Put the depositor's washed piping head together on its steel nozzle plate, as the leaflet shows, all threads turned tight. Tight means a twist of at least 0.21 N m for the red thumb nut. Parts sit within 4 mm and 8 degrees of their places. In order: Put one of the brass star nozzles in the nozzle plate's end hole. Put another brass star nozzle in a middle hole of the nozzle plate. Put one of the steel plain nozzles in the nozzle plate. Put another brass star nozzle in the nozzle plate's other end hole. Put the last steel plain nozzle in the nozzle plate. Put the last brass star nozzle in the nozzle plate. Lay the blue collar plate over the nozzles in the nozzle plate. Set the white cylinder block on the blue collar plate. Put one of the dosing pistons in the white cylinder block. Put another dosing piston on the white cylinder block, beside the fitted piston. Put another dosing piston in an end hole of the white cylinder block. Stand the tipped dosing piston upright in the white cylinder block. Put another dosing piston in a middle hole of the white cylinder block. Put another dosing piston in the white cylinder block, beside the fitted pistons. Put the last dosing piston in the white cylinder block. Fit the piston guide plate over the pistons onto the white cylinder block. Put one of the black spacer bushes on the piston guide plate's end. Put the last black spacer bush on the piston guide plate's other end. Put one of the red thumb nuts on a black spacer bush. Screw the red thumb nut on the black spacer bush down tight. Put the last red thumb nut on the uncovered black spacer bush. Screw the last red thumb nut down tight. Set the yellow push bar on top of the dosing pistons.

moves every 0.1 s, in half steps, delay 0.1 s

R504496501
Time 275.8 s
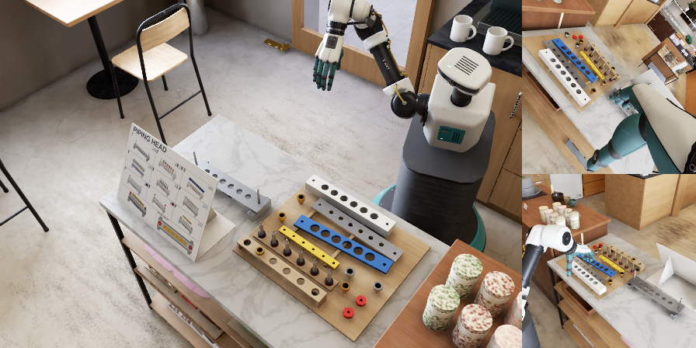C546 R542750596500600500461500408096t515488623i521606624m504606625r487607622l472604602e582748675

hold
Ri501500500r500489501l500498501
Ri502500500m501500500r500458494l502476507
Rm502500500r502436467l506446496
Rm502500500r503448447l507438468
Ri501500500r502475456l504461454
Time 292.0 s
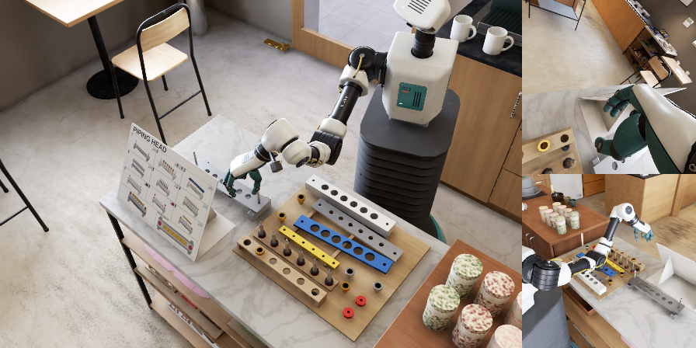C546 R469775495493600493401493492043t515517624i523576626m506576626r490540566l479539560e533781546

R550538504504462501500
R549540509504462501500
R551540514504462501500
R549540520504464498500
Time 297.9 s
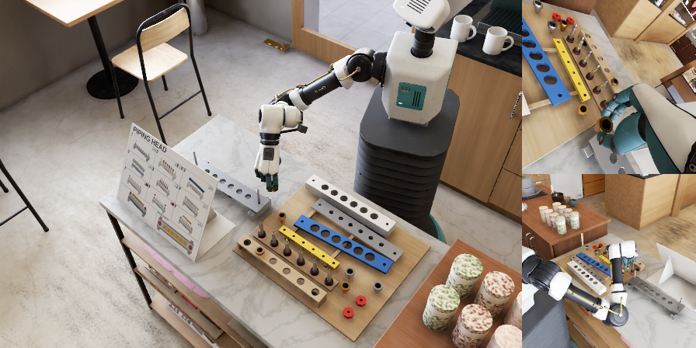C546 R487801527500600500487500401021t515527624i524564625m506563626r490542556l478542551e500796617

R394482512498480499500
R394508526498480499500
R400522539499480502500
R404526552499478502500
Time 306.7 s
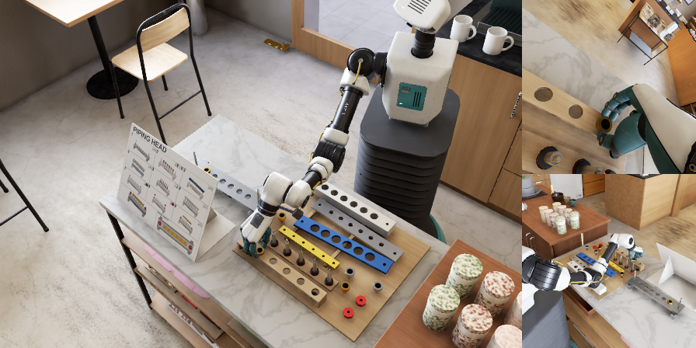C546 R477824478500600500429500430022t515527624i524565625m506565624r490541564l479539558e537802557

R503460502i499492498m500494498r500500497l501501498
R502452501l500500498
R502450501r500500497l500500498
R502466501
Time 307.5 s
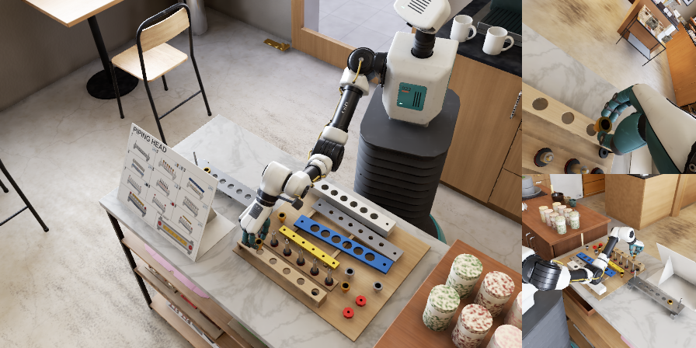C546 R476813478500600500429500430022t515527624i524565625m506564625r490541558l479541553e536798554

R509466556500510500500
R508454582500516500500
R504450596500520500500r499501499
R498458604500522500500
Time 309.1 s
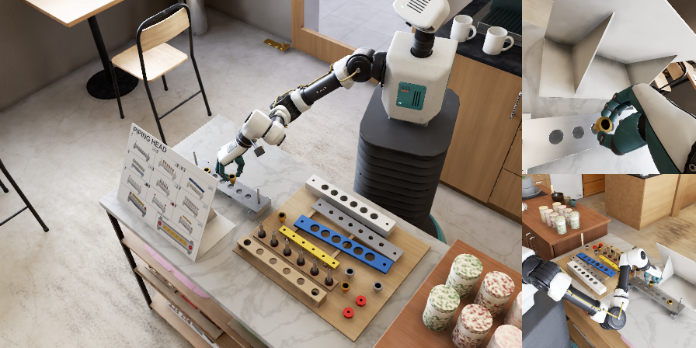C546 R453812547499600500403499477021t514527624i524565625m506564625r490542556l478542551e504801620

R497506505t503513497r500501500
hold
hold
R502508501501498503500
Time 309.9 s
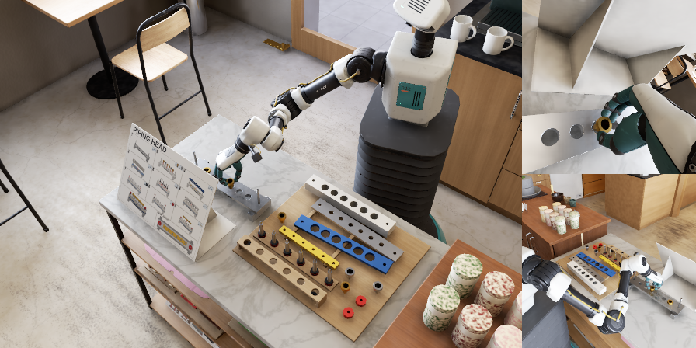C546 R451820549498600500402498478022t516527624i524565625m506564625r490543556l478542551e505801624

R502512501t500499500i500501500m500501500
Rt500497500i500503500m500503500
Rt500495500i500505500m500505500
Rt500493500i500508500m500508500r500498504l500500503
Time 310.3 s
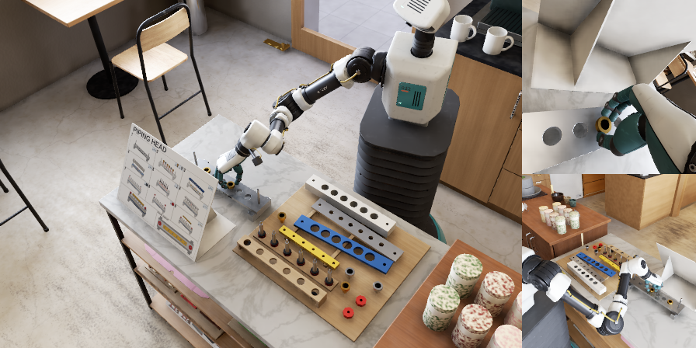C546 R451823549498600500402498478026t515525624i524567625m506566625r490543556l478542551e506803625

R503496499t500496500i500506500r500499504l500499503
Rm500504501r500498507l501498506
R506492499t500497500i500503500m500504501
R517470489500494500500r500500504l500500503
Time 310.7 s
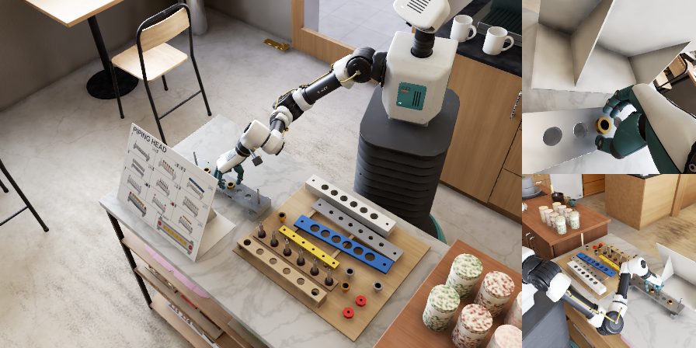C546 R451823549498600500402498478038t515520624i524574625m506573625r490541562l478540556e506803625

R531448475500486500500r500500502l500500502
R551442455500474500500t500499500r500500502
R569446438500466500500
R579450427503462499500l500500501
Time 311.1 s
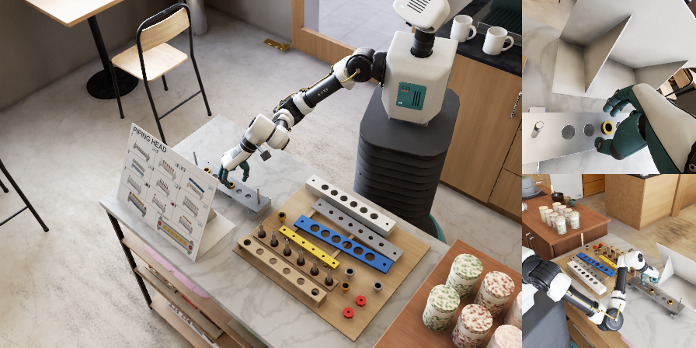C546 R459813542498600499406498465043t515517624i524576625m506576626r490541565l478540558e506804619

R579454427503460499500r500500501
R579464430500460500500l501499501
R578476432500460500500
R579488430500460500500
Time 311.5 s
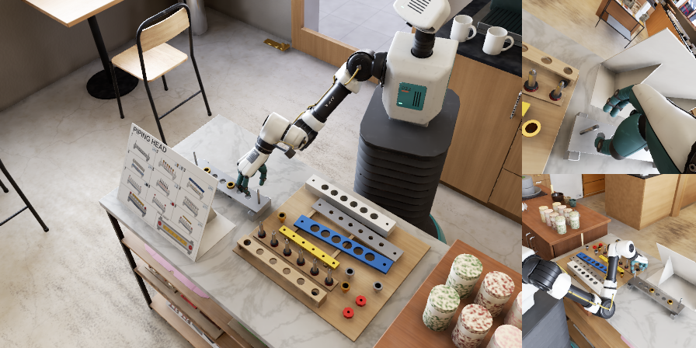C546 R475806527498600499420498440043t515517624i524576625m506576626r490541566l479539560e517812597

R579496430501460498500
R579502430501462498500
R578504429500462500500
R581504428500460500500
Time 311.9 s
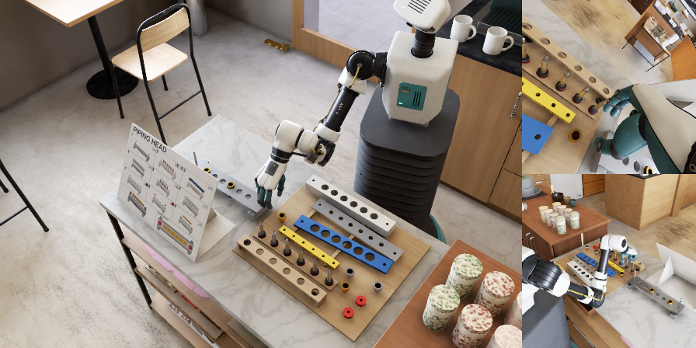C546 R491806512499600500440499420043t515517624i524576625m506576626r490541566l479539560e531816579

R581504428500460500500
R579504430500460500500
R578504432500462500500
R579504430500460500500
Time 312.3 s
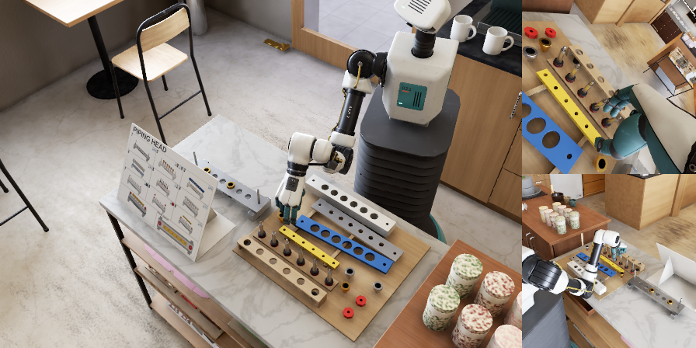C546 R507807497499600500466500406043t515517624i524576625m506576626r490541566l479539560e546814566

R579506430500460500500
R577508431498460499500
R579508430498460499500
R579508430498462499500
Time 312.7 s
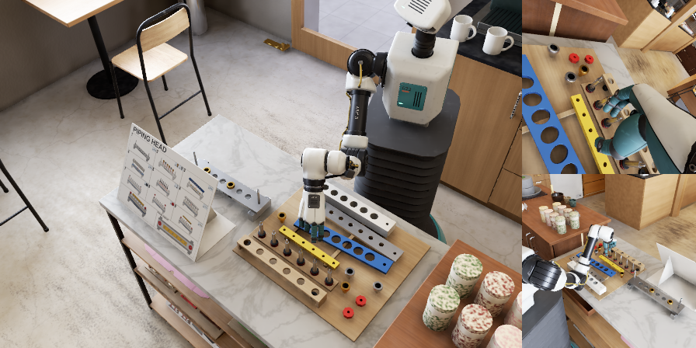C546 R523809481499600500494500400043t515517624i524576625m506576626r490541566l479539560e558810556

R579508430500462500500
R579510430500460500500
R579510430498460499500
R578510432498462499500
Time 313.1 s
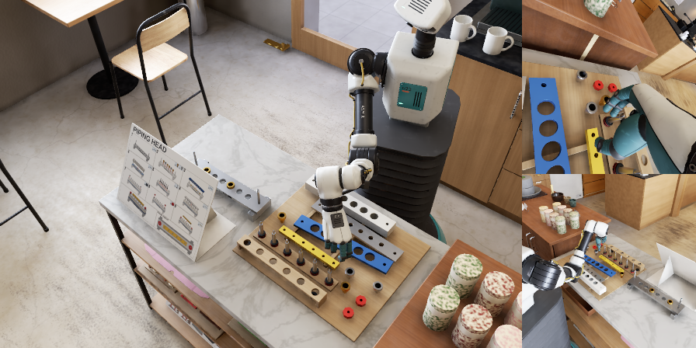C546 R540812466499600500523501403043t515517624i524576625m506576626r490541566l479539560e566803549

R579510430498462499500
R579512430500460500500
R576514432498462499500
R560520446498470499500
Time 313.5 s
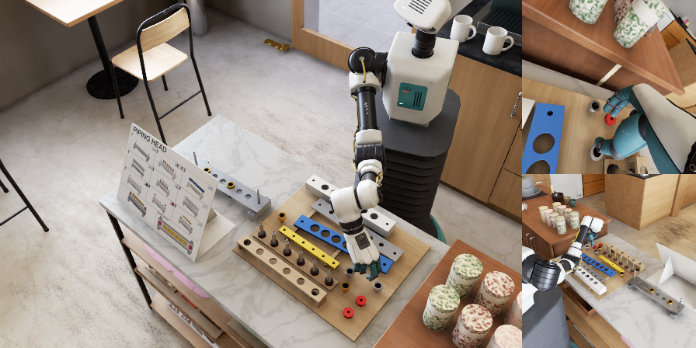C546 R556815452499600501549501413043t515517624i524576625m506576626r490541566l479539560e569792542

R544526462498478499500
R524518482
hold
hold
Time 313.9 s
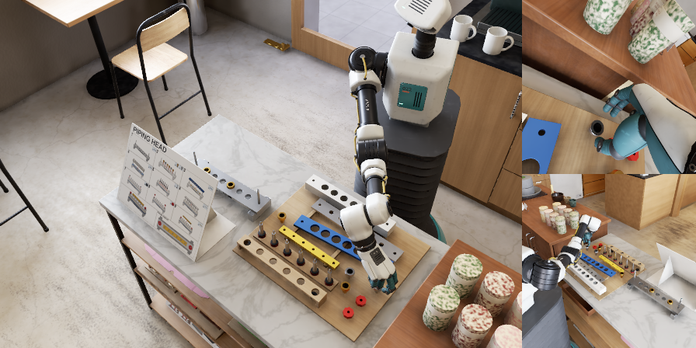C546 R564820445500600501560500420043t515517624i524576625m506576626r490541566l479539560e569783537

hold
hold
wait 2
R500498500
hold
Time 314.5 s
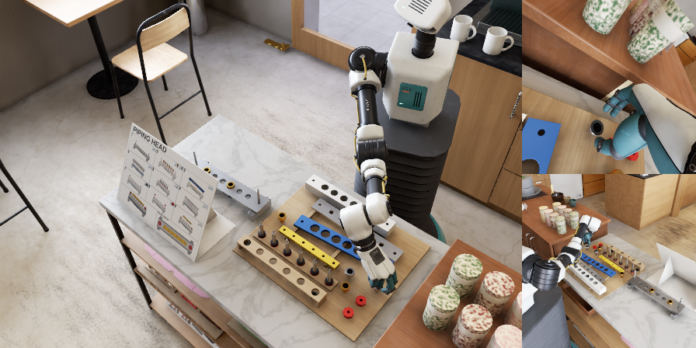C546 R563820445500600500560500420043t515517624i524576625m506576626r490541566l479539560e569783537

R502496501
hold
hold
R504516505500498500500
R506534506t500505500i500495500m500494500
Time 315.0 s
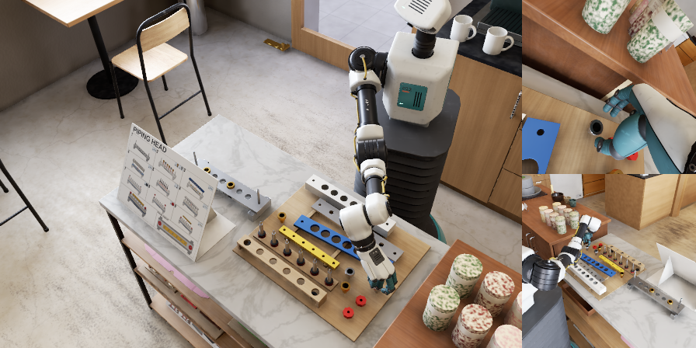C546 R563820444500600500560500420043t515517624i524576625m506576626r490541566l479539560e569783537

R506538506500498500500
R503524502t500505500i500495500m500494500
R503512502t500504500i500495500m500494500
Rt500504500i500495500m500494500
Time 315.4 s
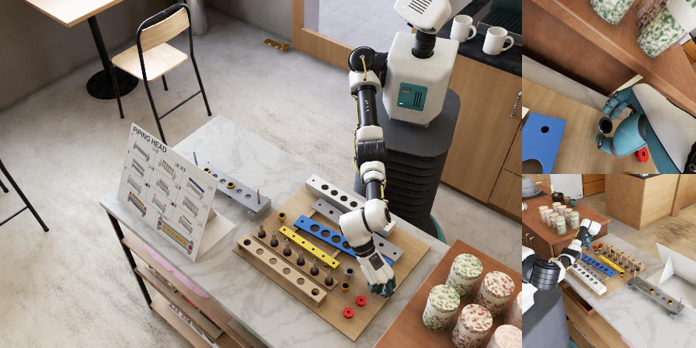C546 R564827445500600500561500421033t515522624i524570625m506570626r490541566l479539560e569785538

Rt500504500i500495500m500494500
Rt500504500i500495500m500494500
Rt500501500i500495500m500499499
R501494503t500499500i500495500
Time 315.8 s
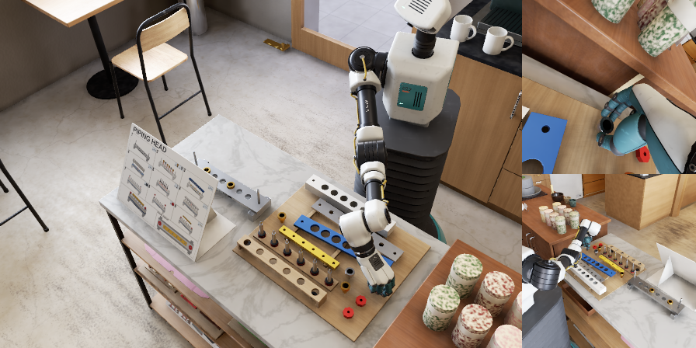C546 R564827445500600500561500421024t515525625i524564625m506564626r490541566l479539560e569785538

R501488503t500502500i499499500m500497499
R502480501t500509498i499498499m500495499r500500499l500501499
R502468501t501515497i499496498m500493498r500500497l500500497
R503460502t501515496i499495498m500493497
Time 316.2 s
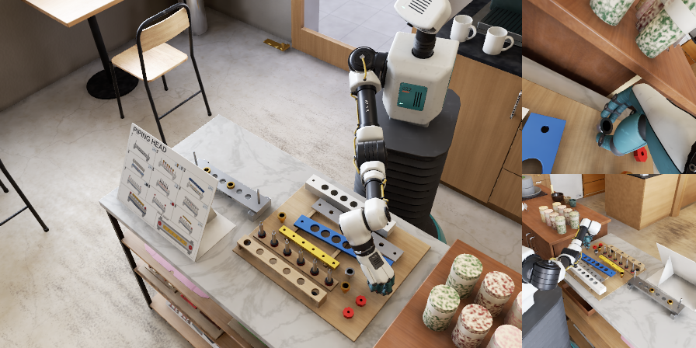C546 R564825445500600500561500421023t515525625i524563626m506563626r490541566l479539559e569785538

R503454502i499494498m500492497r500500497l501500497
R503454502r500500497l501501497
R502466501
Rt501514497r500500497l500500498
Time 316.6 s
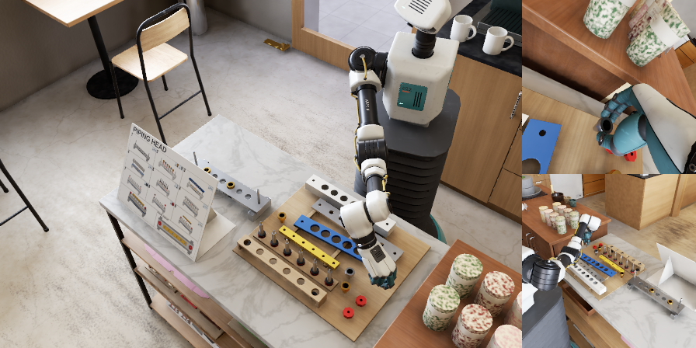C546 R564817445500600500561500421021t516526624i524563625m506563625r490540562l479540555e569783537

Rr500500497l500500498
Rl500500498
R497496505500502500500t501515496i499493498m499491497r500501497l500501498
R476492515500510500500
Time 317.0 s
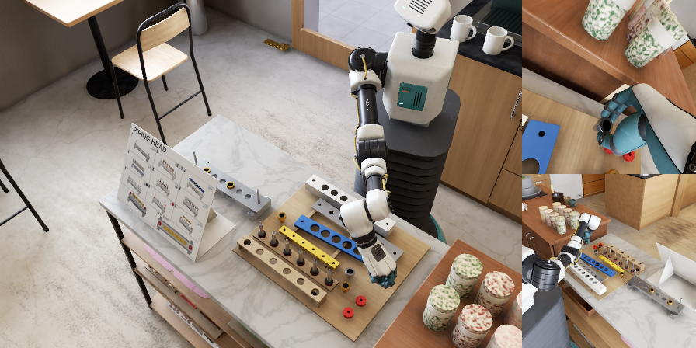C546 R564816445500600500561500421021t516526624i524563625m506563625r490540559l479540553e569782537

R450486529500520500500
R427482543502528501500
R415480552502534501500t500515496r499501499l500501499
R411480556502536501500
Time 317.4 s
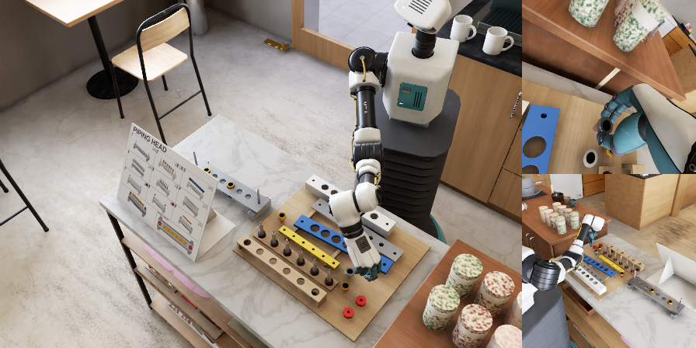C546 R552814452500600500548500412021t516526624i524563625m506562626r490541557l479541552e567789540

R412480557500538500500
R413480560500538500500
R414480561502536501500
R416480562502536501500
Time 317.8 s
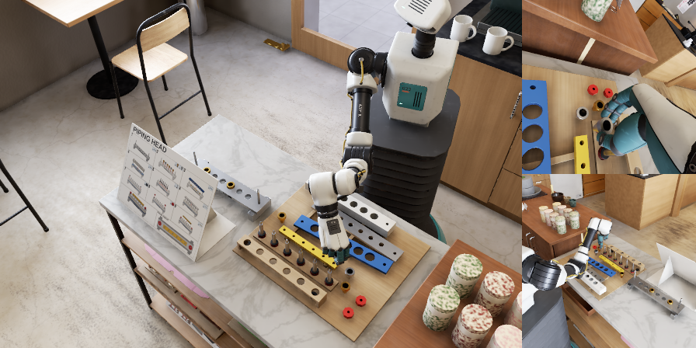C546 R533810464500600500522500403021t515526624i524563625m506562626r490542556l478542551e560798546

R417482565502538501500
R421484565502538501500
R420482567502538501500
R422482568502536501500
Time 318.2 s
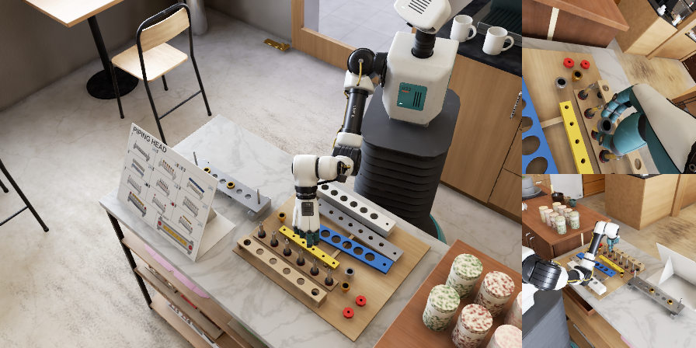C546 R515807477500600500495500400021t515526624i524563625m506562626r490542556l478542551e551804553

R422484571502536501500
R426486573502538501500
R428486573500538500500
R429486575502536501500
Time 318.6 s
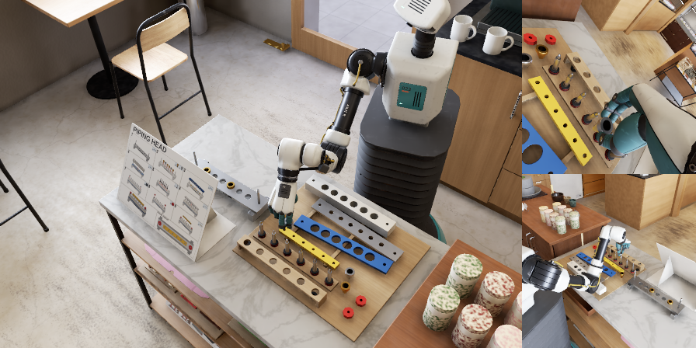C546 R498804492500600501468501405021t515526624i524563625m506562626r490542556l478542551e540808561

R430486578502536501500
R431488579502538501500
R435488581502538501500
R435490584501538503500
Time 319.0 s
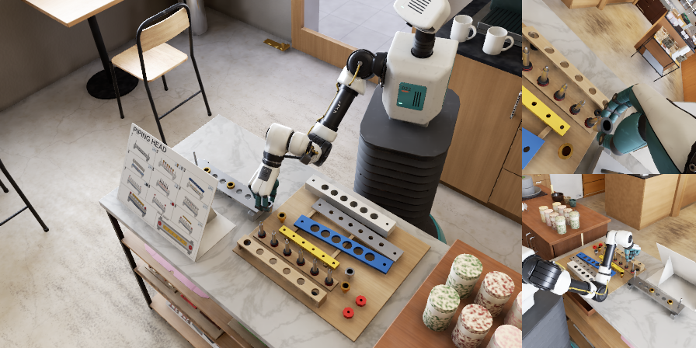C546 R483803508500600501444501417021t515526624i524563625m506562626r490542556l478542551e527810573

R435492584499536502500t500515496i499494499m500491496r500501499
R437504585500536500500
R442518584502536501500
R446534582502536501500
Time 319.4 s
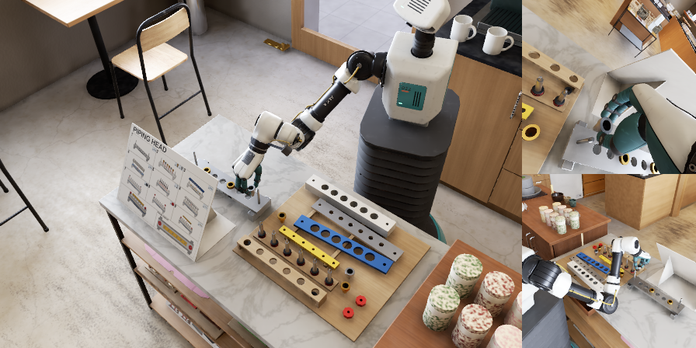C546 R469803526500600501424501435021t515526624i524563626m506562626r490543556l478542551e514808593

R452542576502532501500
R463544560500524500500
R476538540499516502500
R490522519
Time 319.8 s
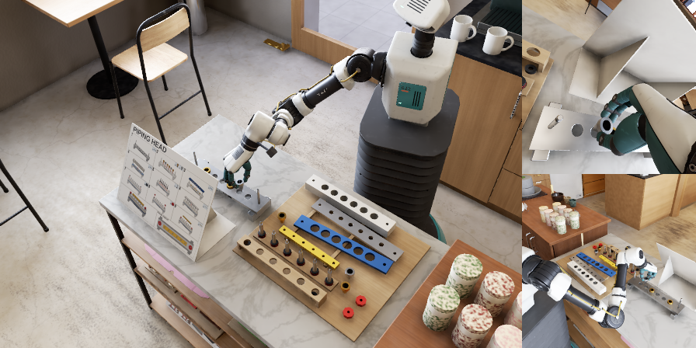C546 R460813540500600502412501452021t515526624i524563626m506562626r490543556l478542551e506803616

hold
hold
hold
R504510501502502501500
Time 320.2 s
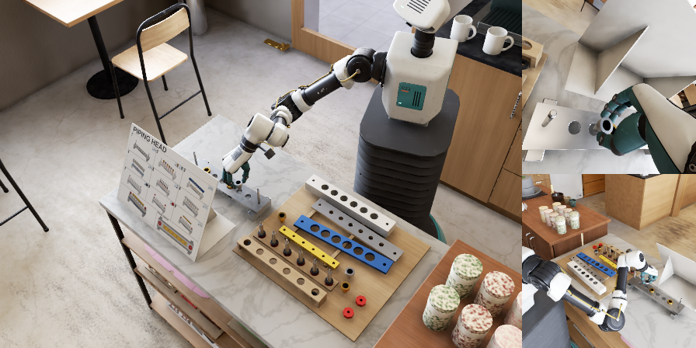C546 R459815541499600502411500454021t515526624i524563626m506562626r490543556l478542551e505802621

R504524501504502501500
R504536501
R503534499t499511498i499496499m500493497
R502526501t500504499i500499499m500497499
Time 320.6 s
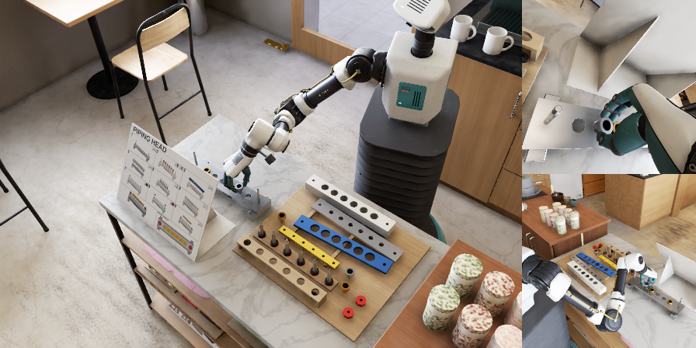C546 R459821542499600504411501454021t515526624i524563626m506562626r490543556l478542551e508806619

R502510501t500499500i500501500m500501500
R504502501t501497500i500503500m500503500
Rt500495500i500506500m500505500
Rt500492500i500513500m500511500r500499504l500499504
